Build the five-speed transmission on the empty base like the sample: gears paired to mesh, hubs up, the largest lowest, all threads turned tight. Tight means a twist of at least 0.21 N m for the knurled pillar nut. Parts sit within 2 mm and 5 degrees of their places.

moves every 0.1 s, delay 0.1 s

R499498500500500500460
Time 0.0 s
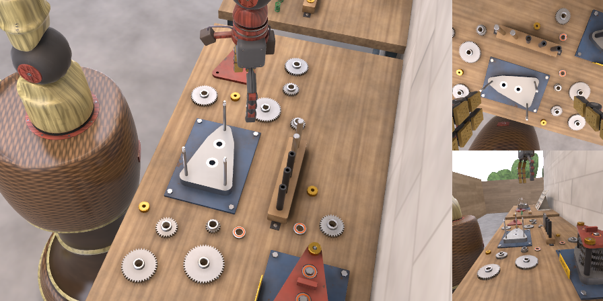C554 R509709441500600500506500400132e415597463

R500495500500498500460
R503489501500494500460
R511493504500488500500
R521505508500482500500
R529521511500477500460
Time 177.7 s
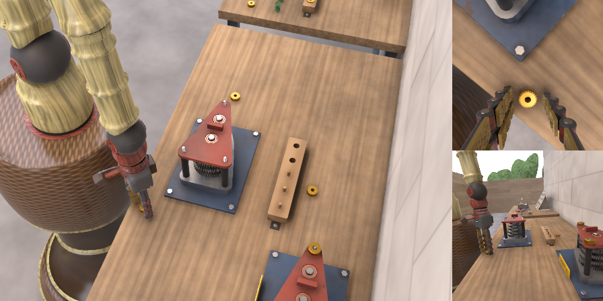C554 R446787421500600500548500412045e426616439

hold
hold
hold
hold
hold
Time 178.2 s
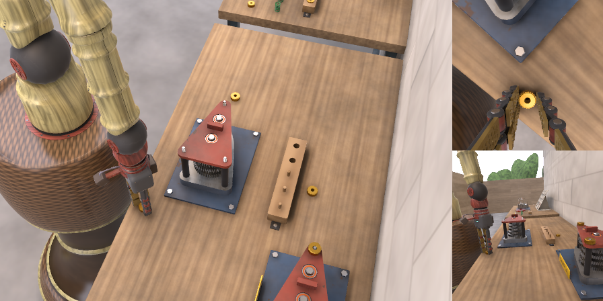C554 R446787421500600500548500412026e427617439

hold
hold
R499491501500498500500
R500481501500496500500
R501467502500491499500
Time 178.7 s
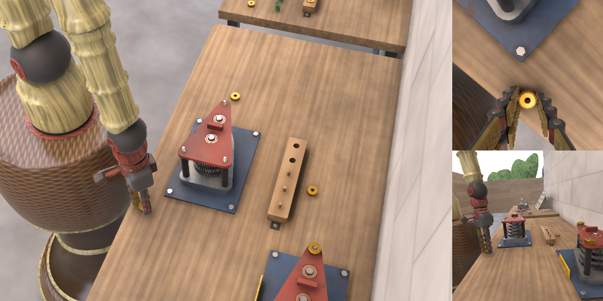C554 R446785422500600500550500413026e426616440

R503457503500486499500
R507451506500483500500
R511451509500481501500
R517453513501481501500
R521456517501481500500
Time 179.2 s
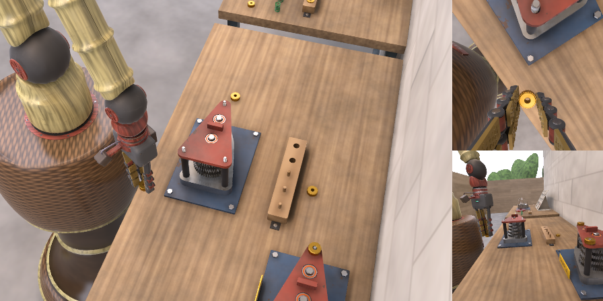C554 R450763424500600499571499430025e410604455

R526460519501481500500
R530465522501481500500
R533471524501482500500
R533477524501483499500
R528490521501484499500
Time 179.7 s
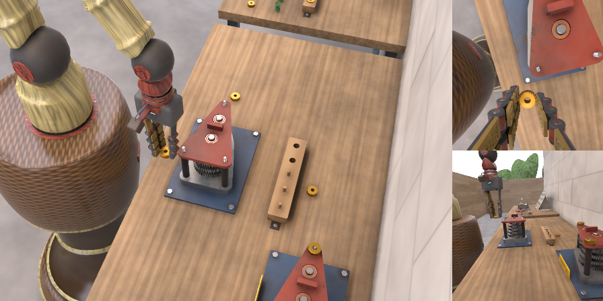C554 R464745435499600499590500456025e400599465

R521502516501487499500
R512510509501491500500
R504511503501495500500
R500507500
hold
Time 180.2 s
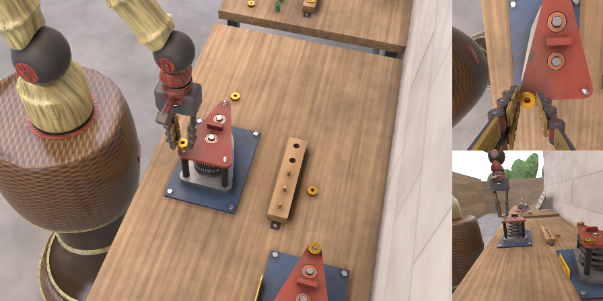C554 R472747441499600500596501472025e406600464

R499499500500500499500
hold
hold
hold
hold
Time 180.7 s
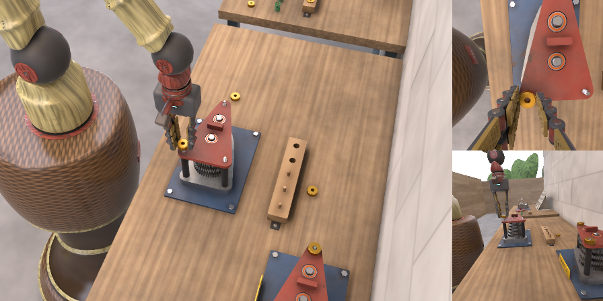C554 R472748441500600500596500472025e407600464

R499498499
hold
R499498499
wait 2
R499500500
R499502501
R499504501
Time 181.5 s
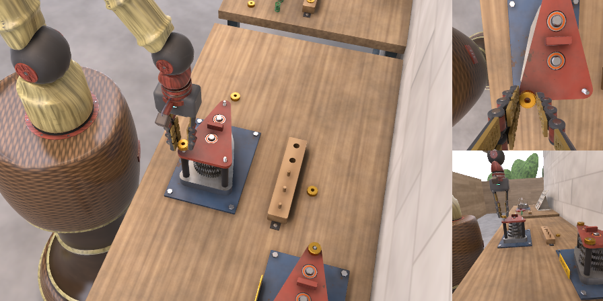C554 R472748441500600500596500472025e407600464

R499505500
R499505499
R499505499500504500500
R499503500500522500500
R500501500500541500500
